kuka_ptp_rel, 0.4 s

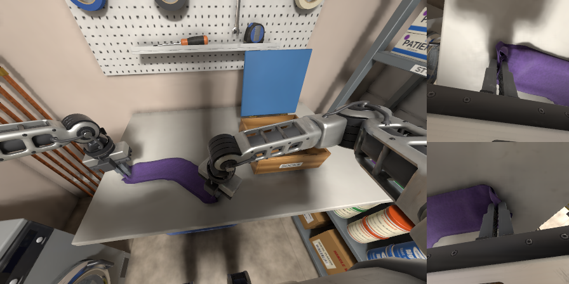R joints 75 29 -98 121 -113 81 -39, 319 -50 15, 6 6 -100, -72 -69 -8, 5. L joints 88 56 -108 101 -92 67 -125, 436 255 15, 2 -9 -100, 15 -98 9, 6. Torso joints 466. Base. Head -8 46. Camera 118 -12 451, 69 -10 -71, -14 -99 0

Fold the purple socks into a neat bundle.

R: PTP_REL {A1 -0.04, A2 -0.21, A3 0.06, A4 -0.41, A5 -0.15, A6 -0.22, A7 -0.15}
R: GRIP(6.3)
L: PTP_REL {A1 -0.06, A2 -0.49, A3 0.12, A4 -0.08, A5 -0.04, A6 0.01, A7 0.50}
L: GRIP(0.0)
